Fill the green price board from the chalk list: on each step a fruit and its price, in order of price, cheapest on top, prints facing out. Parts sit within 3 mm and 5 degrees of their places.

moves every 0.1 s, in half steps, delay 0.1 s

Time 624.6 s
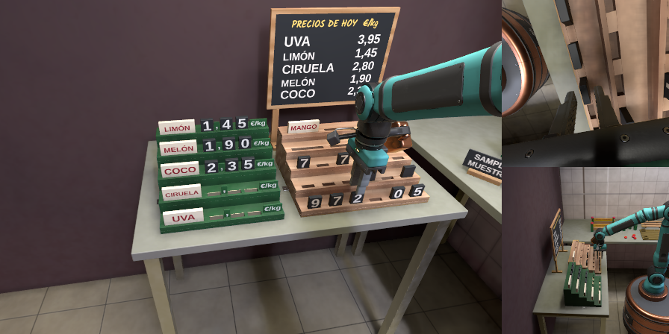C534 R568628412499600500481500598026

R499538498
R499524498
hold
hold
hold
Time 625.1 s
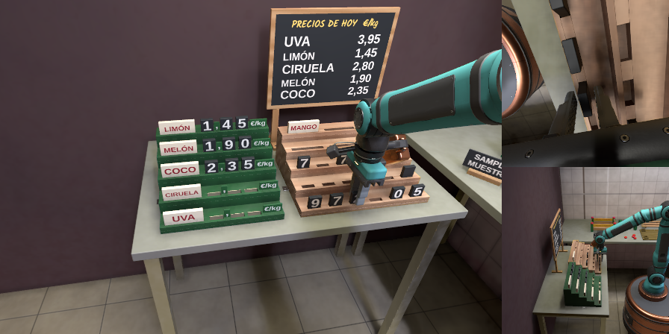C534 R569635412500600500481500598026

R501498497500500500474
hold
hold
hold
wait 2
R500480500
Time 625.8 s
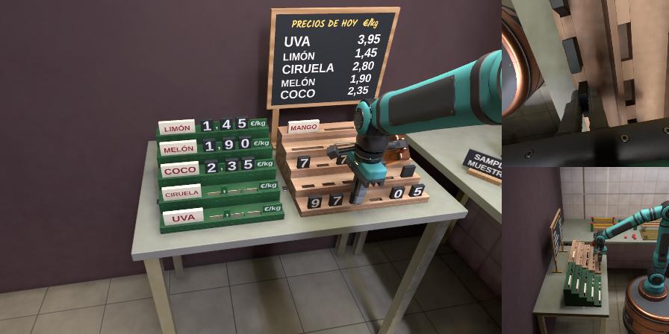C534 R569635412500600500481500598010

R497462499
R490436499
R476420498
R448414497
R421422494
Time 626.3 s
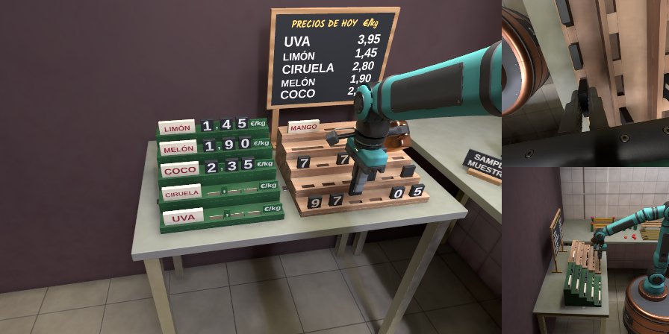C534 R566624412500600500481500598010

R395440492
R379456492
R369470491
R364480491
R364486491
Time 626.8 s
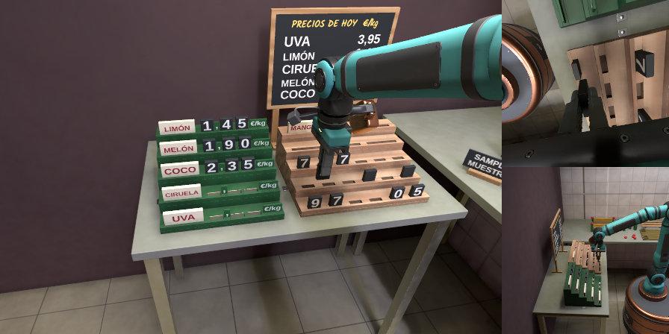C534 R541612410501600500481500598010

R364490491
R364494491
R364498491
R365498493
R365502493
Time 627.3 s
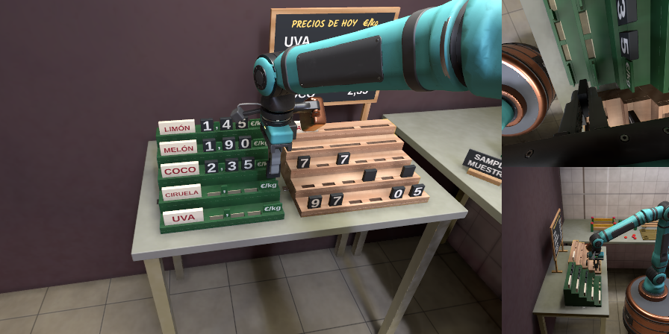C534 R510611409501600500481500598010

R365506493
R369512491
R386520493
R411526492
R447536495
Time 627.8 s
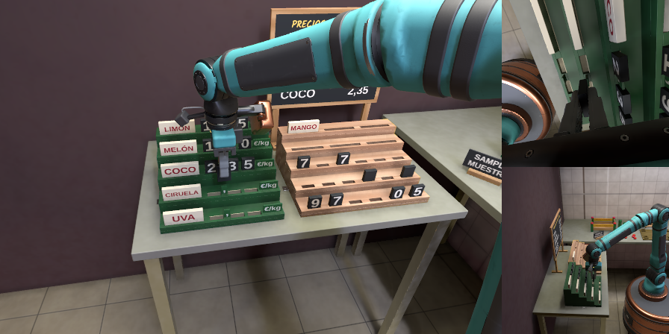C534 R482613407501600500481500598010

R477540497501500502500
R497538499
R502530499
R503518498
hold
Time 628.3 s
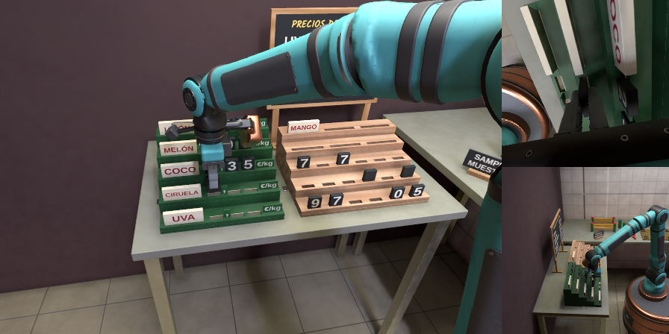C534 R477622407500600500481500598010

R502500499
hold
hold
R501498497
R501500497
R501504497
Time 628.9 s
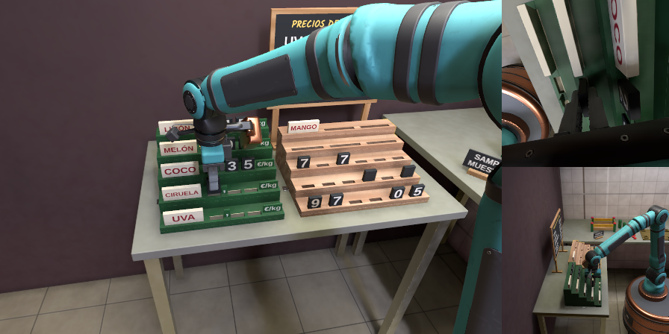C534 R477623407500600500481500598010

R501508497
R501510497
R501508497
R502508499
R502508499
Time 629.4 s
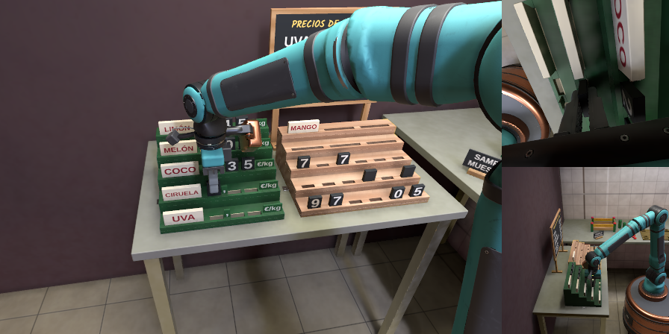C534 R477625407500600500481500598010

R502508499
hold
R501500497
hold
hold
R501498497500500500516
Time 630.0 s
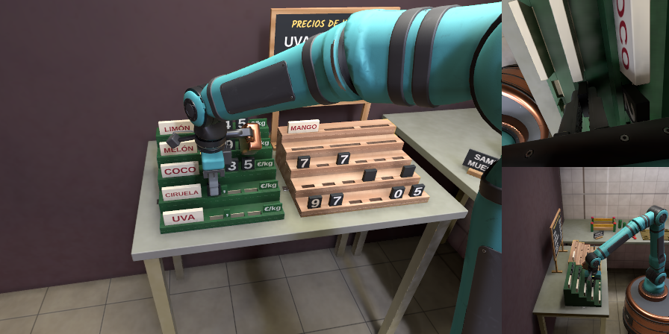C534 R477627407500600500481500598010

hold
hold
hold
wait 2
R502478499
R503460498
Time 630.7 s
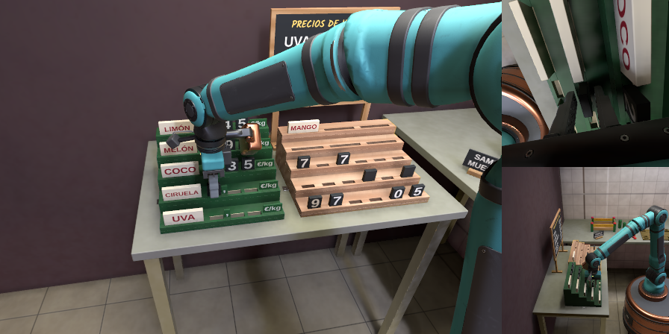C534 R477627407500600500481500598026

R506448499
R512450500
R533458507
R561466512
R594472516
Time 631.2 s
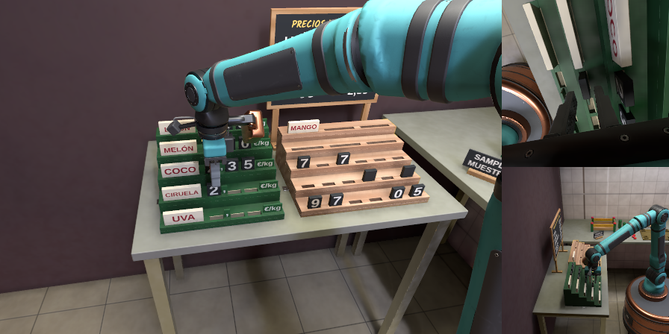C534 R479618407500600500481500598026

R614480519
R626486521
R632490523
R634494523
R634496526
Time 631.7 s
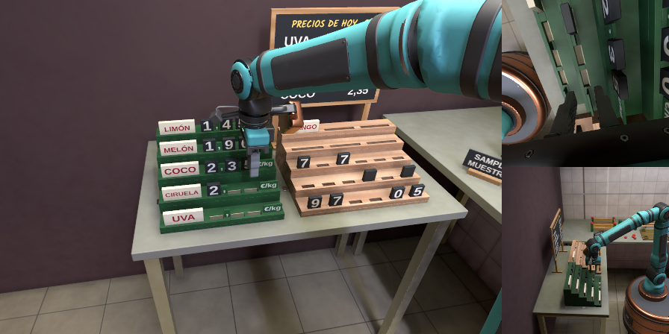C534 R501614412499600500481500598026

R634498526
R635498525
R634500523
R634500523
R635502525
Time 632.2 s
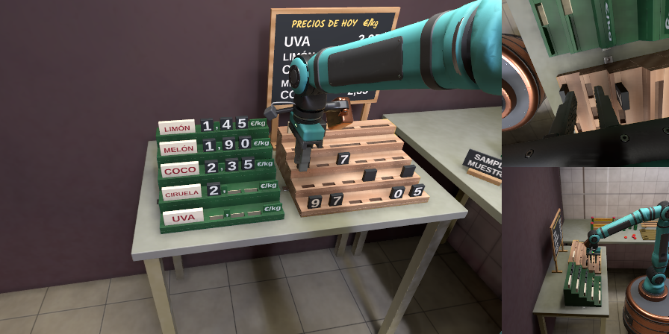C534 R534614418499600500481500598026

R635502525
R635504525
R634504526
R635506525
R635508525
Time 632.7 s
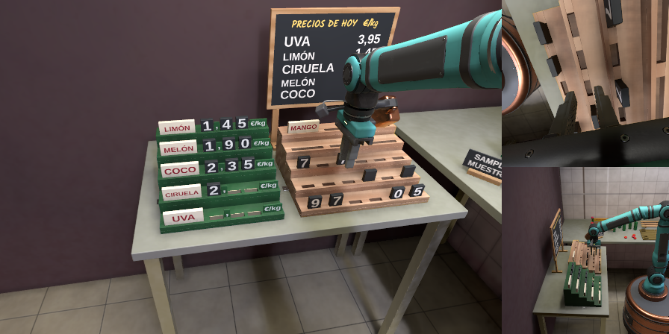C534 R564615424499600500481500598026

R635510525
R633510524
R626514524
R616516523
R595522518
